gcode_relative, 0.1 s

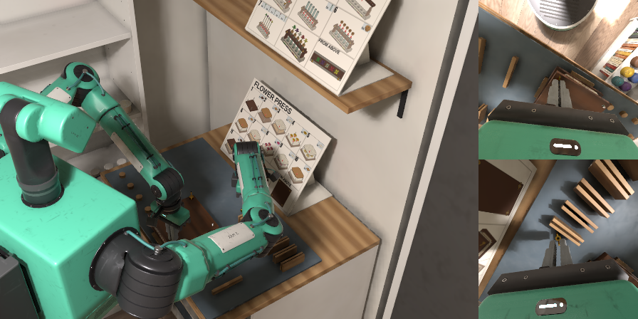R 719 -18 57, 0 0 -100, -89 -45 0, 9. L 453 58 86, 0 -1 -100, 0 100 -1, 2. Base. Camera -385 -789 1366, 62 45 -64, 59 -81 0

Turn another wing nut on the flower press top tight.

T1 G91 G1 X0.0 Y0.0 Z0.0 A0.0 B0.0 C0.0 S9.5
T2 G91 G1 X0.2 Y0.4 Z0.0 A0.0 B0.0 C0.2 S30.3
